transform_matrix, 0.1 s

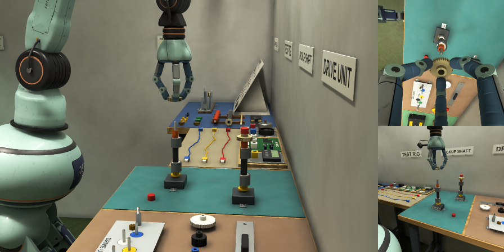R 351 -149 1059, 0 -1 -100, 89 -45 0, 32, tips 0 -24 146, 21 12 147, -21 12 146. Base. Camera 292 -1378 1230, 8 98 -20, 100 -8 0
matrix: 0.451 0.893 -0.001 0.351 0.893 -0.451 -0.009 -0.149 -0.009 0.004 -1.000 1.059; gripper: 0.032; thumb: 0.000 -0.024 0.146; index: 0.021 0.012 0.147; middle: -0.021 0.012 0.146
base: 0.000 0.000 0.000

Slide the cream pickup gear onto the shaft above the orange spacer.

matrix: 0.451 0.893 -0.002 0.351 0.893 -0.451 -0.008 -0.149 -0.008 0.002 -1.000 1.052; gripper: 0.017; thumb: 0.000 -0.018 0.144; index: 0.014 0.008 0.144; middle: -0.015 0.008 0.143
